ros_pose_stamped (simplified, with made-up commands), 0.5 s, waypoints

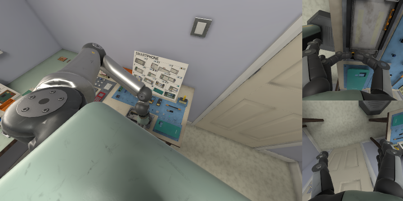R 396 -398 1214, 0 0 -100, 0 100 0, 126, tips 0 -75 145, 23 74 147, 0 74 147, -23 74 147. L 292 207 806, 1 -1 -100, 98 18 1, 4, tips 0 12 129, 23 -82 143, 0 -9 131, -23 -82 143. Base. Head 33 58. Camera 111 37 1502, 44 29 -85, 55 -84 0
right_pose: {position: {x: 0.3960, y: -0.3983, z: 1.2142}, orientation: {x: 0.000, y: -1.000, z: 0.000, w: 0.001}}
right_gripper: {position: 0.1261}
right_thumb: {thumb_x: 0.0000, thumb_y: -0.0753, thumb_z: 0.1451}
right_index: {index_x: 0.0230, index_y: 0.0736, index_z: 0.1467}
right_middle: {middle_x: 0.0000, middle_y: 0.0736, middle_z: 0.1467}
right_ring: {ring_x: -0.0230, ring_y: 0.0736, ring_z: 0.1467}
left_pose: {position: {x: 0.2918, y: 0.2074, z: 0.8058}, orientation: {x: 0.639, y: 0.769, z: 0.000, w: 0.006}}
left_gripper: {position: 0.0037}
left_thumb: {thumb_x: 0.0000, thumb_y: 0.0123, thumb_z: 0.1294}
left_index: {index_x: 0.0230, index_y: -0.0818, index_z: 0.1429}
left_middle: {middle_x: 0.0000, middle_y: -0.0091, middle_z: 0.1311}
left_ring: {ring_x: -0.0230, ring_y: -0.0821, ring_z: 0.1433}
base: {forward: 0.0000, left: 0.0000, turn_left: 0.000}
head: {pan: 0.577, tilt: 1.013}

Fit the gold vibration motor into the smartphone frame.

right_pose: {position: {x: 0.3959, y: -0.3985, z: 1.2141}, orientation: {x: 0.000, y: -1.000, z: 0.000, w: 0.001}}
left_pose: {position: {x: 0.2917, y: 0.2078, z: 0.8008}, orientation: {x: 0.639, y: 0.769, z: 0.000, w: 0.006}}
left_gripper: {position: 0.0000}
left_thumb: {thumb_x: 0.0000, thumb_y: 0.0085, thumb_z: 0.1274}
left_index: {index_x: 0.0230, index_y: -0.0819, index_z: 0.1428}
left_middle: {middle_x: 0.0000, middle_y: -0.0031, middle_z: 0.1280}
left_ring: {ring_x: -0.0230, ring_y: -0.0817, ring_z: 0.1435}
base: {forward: -0.0002, left: 0.0001, turn_left: 0.000}
